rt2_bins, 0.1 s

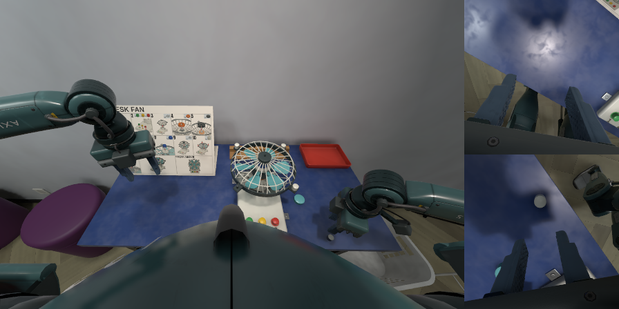R 266 -309 896, -1 1 -100, -90 44 1, 34. L 354 240 1040, -1 0 -100, 32 -95 -1, 57. Base. Head 0 48. Camera 108 0 1387, 67 0 -74, 0 -100 0

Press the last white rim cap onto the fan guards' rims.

0 124 123 121 127 128 133 177 128 128 128 128 128 128 122 128 128 128 128 128
